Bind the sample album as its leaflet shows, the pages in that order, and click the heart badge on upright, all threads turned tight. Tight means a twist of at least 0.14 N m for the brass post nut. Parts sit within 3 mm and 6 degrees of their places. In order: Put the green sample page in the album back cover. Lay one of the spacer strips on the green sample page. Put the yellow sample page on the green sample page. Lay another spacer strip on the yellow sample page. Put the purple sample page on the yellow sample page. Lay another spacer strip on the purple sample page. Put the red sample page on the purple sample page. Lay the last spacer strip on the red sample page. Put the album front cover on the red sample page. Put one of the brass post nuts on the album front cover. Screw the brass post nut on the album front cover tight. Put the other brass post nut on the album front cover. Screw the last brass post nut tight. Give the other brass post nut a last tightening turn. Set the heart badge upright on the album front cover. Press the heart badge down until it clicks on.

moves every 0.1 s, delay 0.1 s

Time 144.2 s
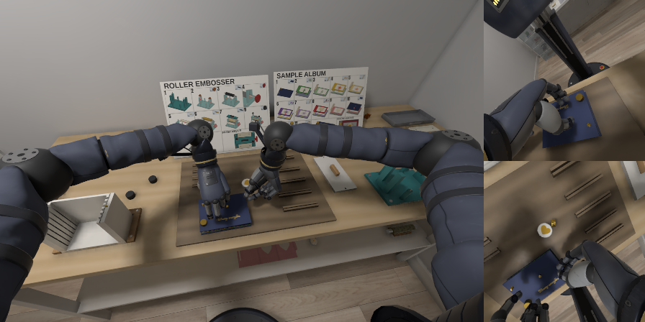C546 R511622338437570466561572533000t516539624i524553625m506554625r490541563l479539558e602562313 L480627328499600500450500587034t515478624i524429626m506429625r490460566l479460559e413564302 E490546

R553472524500499500500r500500502 L517497523501454499500
R553473524r500500502 L517498522501454500500e486496494
R551473523500499500500t499501501 L517498522501455500500e488491495
R543478519 L518498523501455499500e493487498
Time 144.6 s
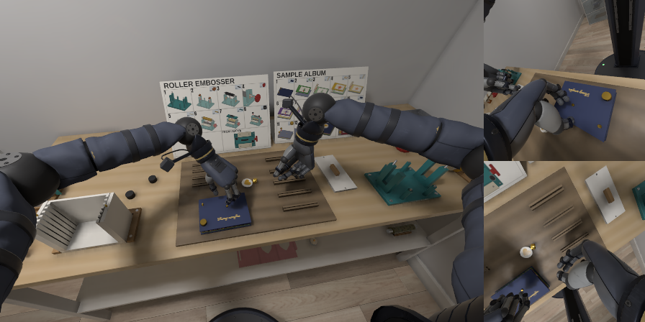C546 R534610348437569466561572533003t516538624i523555625m506555625r490541565l478539559e613557304 L487626338499600499407499537034t515478624i524429626m506429625r490460566l479460559e408562300 E490546

R532484515 L518498523501455499500e497481500
R517492508 L517497520501458499500e503473503
L515498518501462499500e513463506
R500500500 L514498516501466499500e521458507
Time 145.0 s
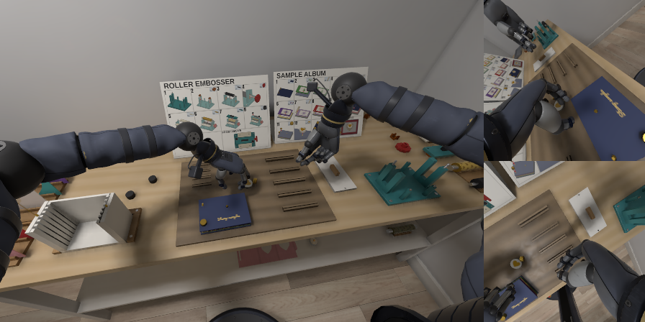C546 R545605353437569465561572534002t515538625i523555625m506555625r490541565l478539559e615556301 L494626347500600499403500475033t515478624i524429626m506429625r490460566l479460559e409552301 E490546

L512498514501471500500e527458506
L511498513500474500500e530464505
L510499513500473500500e526480505
L512500514500470501500e518503506
